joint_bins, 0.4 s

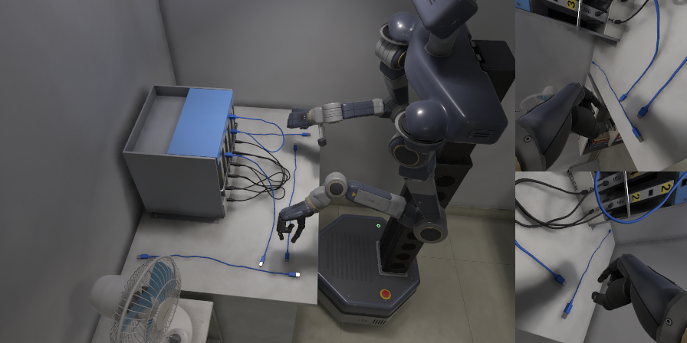R joints -33 -14 6 115 -43 -77 15, 379 -226 116, 4 -57 -82, 100 4 2, 11, tips 15 28 125, 16 65 125, 7 43 74, -10 40 66, -21 40 59. L joints -31 -22 22 121 -26 -62 -4, 384 299 127, 10 57 -81, -99 15 -2, 11, tips 15 -28 124, 15 -66 125, 7 -43 74, -10 -41 66, -22 -39 60. Torso joints 630. Base. Camera 391 948 1234, 8 -63 -77, -99 -11 -2

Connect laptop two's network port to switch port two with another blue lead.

128 128 128 128 128 128 128 28 128 128 128 128 128 128 128 128 128 128 128 128 128 128 128 133 137 121 117 110 116 154 30 128 128 128 128 128 128 128 128 128 128 128 128 128 128 128 128 128 128 128
